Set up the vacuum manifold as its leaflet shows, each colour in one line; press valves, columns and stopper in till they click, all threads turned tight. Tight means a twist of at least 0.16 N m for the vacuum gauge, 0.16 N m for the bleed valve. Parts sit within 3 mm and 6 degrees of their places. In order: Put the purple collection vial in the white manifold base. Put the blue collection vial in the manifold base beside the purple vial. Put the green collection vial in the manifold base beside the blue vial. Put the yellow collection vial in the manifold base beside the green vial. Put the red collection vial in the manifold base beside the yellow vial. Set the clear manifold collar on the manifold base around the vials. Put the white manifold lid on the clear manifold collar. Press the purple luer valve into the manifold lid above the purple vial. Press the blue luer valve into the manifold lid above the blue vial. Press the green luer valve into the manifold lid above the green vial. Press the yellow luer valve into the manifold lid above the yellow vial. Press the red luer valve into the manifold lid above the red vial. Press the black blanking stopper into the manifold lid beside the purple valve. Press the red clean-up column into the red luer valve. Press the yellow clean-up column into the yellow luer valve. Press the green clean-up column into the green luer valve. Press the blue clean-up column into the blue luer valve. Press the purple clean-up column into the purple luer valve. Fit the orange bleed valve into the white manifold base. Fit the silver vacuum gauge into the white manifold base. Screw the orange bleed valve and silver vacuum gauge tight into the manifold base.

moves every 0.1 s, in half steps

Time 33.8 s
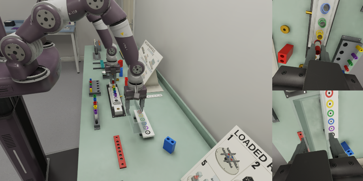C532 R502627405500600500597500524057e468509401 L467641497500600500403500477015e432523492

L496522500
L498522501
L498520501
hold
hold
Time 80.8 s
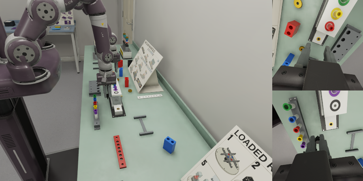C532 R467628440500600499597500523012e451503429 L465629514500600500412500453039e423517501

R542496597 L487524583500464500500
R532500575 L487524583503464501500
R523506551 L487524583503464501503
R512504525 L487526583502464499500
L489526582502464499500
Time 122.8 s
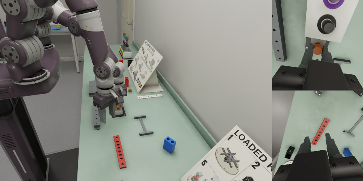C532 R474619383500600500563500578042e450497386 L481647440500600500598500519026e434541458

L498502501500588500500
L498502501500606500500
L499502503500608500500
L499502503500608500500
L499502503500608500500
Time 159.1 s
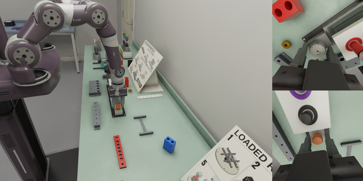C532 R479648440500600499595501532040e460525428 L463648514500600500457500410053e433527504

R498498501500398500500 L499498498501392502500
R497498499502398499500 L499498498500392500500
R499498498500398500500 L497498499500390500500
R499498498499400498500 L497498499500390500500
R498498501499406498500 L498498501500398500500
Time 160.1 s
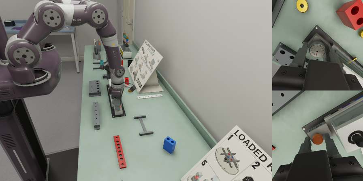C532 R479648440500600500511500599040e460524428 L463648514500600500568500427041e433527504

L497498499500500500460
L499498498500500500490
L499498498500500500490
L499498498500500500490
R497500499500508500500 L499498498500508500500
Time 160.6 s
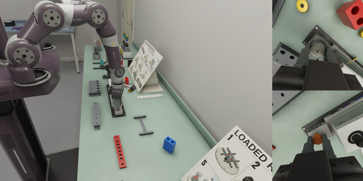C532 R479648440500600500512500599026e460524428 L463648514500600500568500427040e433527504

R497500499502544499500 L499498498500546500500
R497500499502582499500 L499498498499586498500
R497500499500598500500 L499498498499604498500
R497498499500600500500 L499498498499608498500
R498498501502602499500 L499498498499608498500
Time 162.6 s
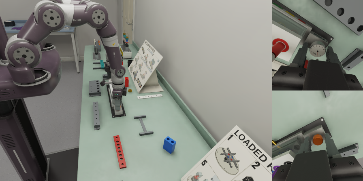C532 R480648440499600500495500400040e460525428 L463648514500600500442500581052e433527504

R497498499499458498500 L497498499500454500500
R497498499500420500500 L498498501500414500500
R497498499500400500500 L498498501500396500500
R497498499500396500500 L499498498500392500500
R497498499500398500500 L499498498500390500500
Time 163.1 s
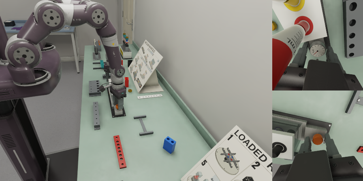C532 R479648440500600500567500426040e460524428 L463648514500600500401500511052e433527504

R499498498500398500500 L499498498500390500500
R499500498500398500500 L497498499500392500500
R499500498500398500500 L497498499500392500500
R498498501499398498500 L497498499500392500500
R498498501499398498500 L499498498500392500500
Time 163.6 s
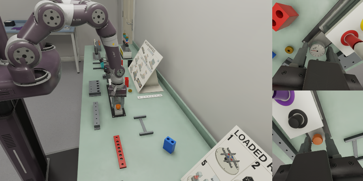C532 R479648440500600500599500513040e460524428 L463648514500600500439500421052e433527504

R497498499500396500500 L499498498500390500500
R499498498500398500500 L498500501500392500500
R499498498500398500500 L497500499500392500500
R499498498500398500500 L497498499500392500500
R497498499500398500500 L497498499500392500500
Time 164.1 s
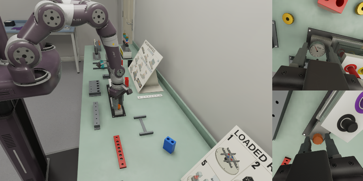C532 R479648440500600500545500589040e460524428 L463648514500600500536500407052e433527504

R498498501499406498500 L497498499500400500500
R498498501499442498500 L499498498500436500500
R499498498500480500500
hold
R499500498500500500460 L498498501500500500460
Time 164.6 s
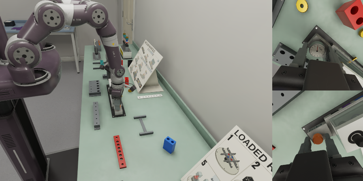C532 R479648440500600500511500599035e460524428 L463648514500600500568500427052e433527504

L498498501500500500460
R497498499 L497498499500500500460
L499498498500500500490
R497498499500508500500 L499498498500508500490
R497498499502544499500 L499498498500546500490
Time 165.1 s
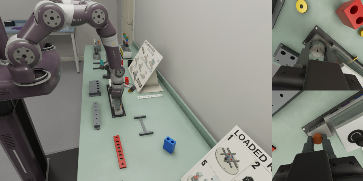C532 R480648440500600500517500598026e460524428 L463648514500600500564500423040e433527504

R497498499502582499500 L499498498500586500500
R497498499500598500500 L497498499500606500500
R498498501502602499500 L497498499500608500500
R498498501502602499500 L497498499500608500500
R498498501502602499500 L497498499500608500500
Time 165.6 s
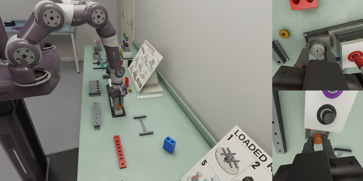C532 R479648440500600499589500545026e460524428 L463648514500600500471500404040e433527504

R498498501502604499500 L497498499500610500500
R498498501502602499500 L497498499500608500500
R498498501502602499500 L497498499500608500500
R501498502502602499500 L497498499500610500500
R501498502502602499500 L498498501500608500500
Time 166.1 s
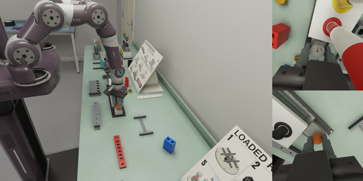C532 R479648440499600499588500453026e460525428 L463648514500600500403500476040e433527504

R501498502501604497500 L500498500500608500500
R500498500500604500500 L500498500500608500500
R499498498500606500500 L500498500500608500500
R499498498500606500500 L500498500500608500500
R499498498500598500500 L500498500500602500500
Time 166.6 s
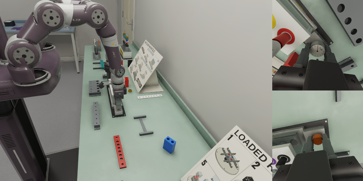C532 R479648440499600500514500401027e459525428 L463648514500600500427500568041e433527504

R497498499500564500500 L500498500500566500500
R497498499 L497498499500528500500
R497498499502508499500
hold
R497498499500504500500
hold
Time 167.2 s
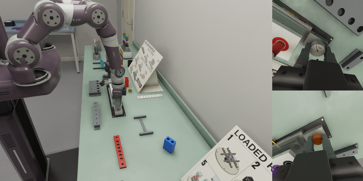C532 R479648440500600500496500400026e459525428 L463648514500600500441500580040e433527504

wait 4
L495498498
hold
hold
R496498500500504500520 L495498498500504500515
hold
hold
hold
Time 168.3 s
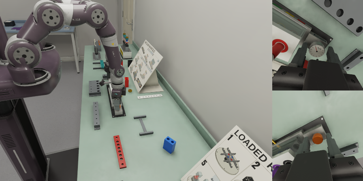C532 R479648440499600500494500400046e459524428 L462648514500600500442500581055e433527504

R500482500 L500480500
R499454498 L500450500
R498428496500498500500 L499422498
R495412494 L497406497
R491416480500492500511 L497396499
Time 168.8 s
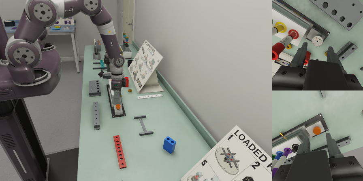C532 R479632439500600500496500400048e454513425 L462630514500600500442500582055e428515502

R487436457500480500500 L496394502
R482462442498470501511 L489402509498494501507
R479484435498466501500 L480414523498484501500
R478498433498466501511 L466450535499474503515
R478502433498466501500 L455498547501468502500
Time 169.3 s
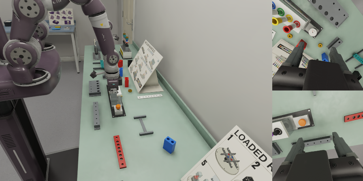C532 R474625423500600500524500403079e450503414 L457610520500600500431501573072e416499502

R479502435500466500510 L450532554501466502509
R477502436500466500500 L448544555501464502500
R480502446498472501505 L447546553500464500509
R485500458498480501500 L449546552502464499500
R490500474498488501500 L456540544503468501504
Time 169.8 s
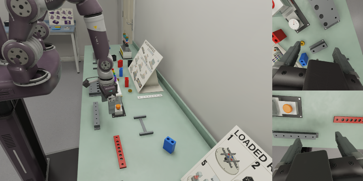C532 R470625410500600500547501412094e450501405 L443622534500600499411501546094e414504513

L467530535501478502500
L479516521500486500500
L490506507
hold
hold
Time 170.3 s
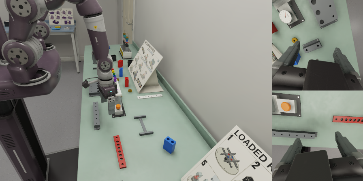C532 R470625409499600500548500412094e450501404 L440626537500600499408500539094e413507517

hold
hold
L500500500
R499498498
L500498500
hold
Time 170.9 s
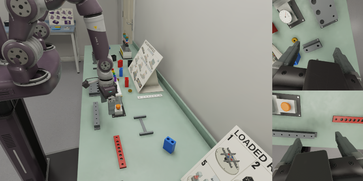C532 R470625409499600500548500412094e450501404 L440626538500600499408500539094e413507517

hold
hold
hold
hold
hold
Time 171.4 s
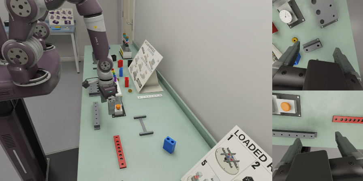C532 R470625409499600500548500412094e450501404 L440626538500600499408500539094e413507517

done
